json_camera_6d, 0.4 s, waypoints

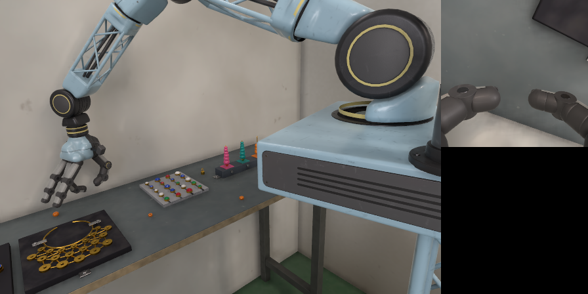R -418 130 947, 7 95 31, -53 30 -79, 29, tips 0 -27 158, 30 124 157, 0 25 160, -30 124 157. Base. Camera 457, -7 -95 -31
{"arm": {"position": [-0.418, 0.130, 0.947], "rotation": [0.844, 0.112, -0.524, -0.532, 0.299, -0.792], "gripper": 0.029, "thumb": [0.000, -0.027, 0.158], "index": [0.030, 0.124, 0.157], "middle": [0.000, 0.025, 0.160], "ring": [-0.030, 0.124, 0.157]}, "base": [0.000, 0.000, 0.000]}

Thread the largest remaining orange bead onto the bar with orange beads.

{"arm": {"position": [-0.514, 0.185, 0.915], "rotation": [0.799, 0.137, -0.586, -0.598, 0.283, -0.750], "gripper": 0.029, "thumb": [0.000, -0.027, 0.158], "index": [0.030, 0.124, 0.157], "middle": [0.000, 0.025, 0.160], "ring": [-0.030, 0.124, 0.157]}, "base": [0.000, 0.000, 0.000]}
